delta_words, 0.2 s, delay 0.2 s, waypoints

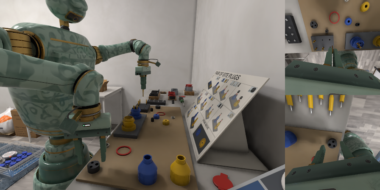R -141 254 344, 1 100 0, -99 1 -15, 49. L 5 137 819, 0 100 1, -45 1 -89, 5. Camera 303, 0 22 98, 100 1 0

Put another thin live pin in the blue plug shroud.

R right 0 L left 16 near 57 cw 17 close 5
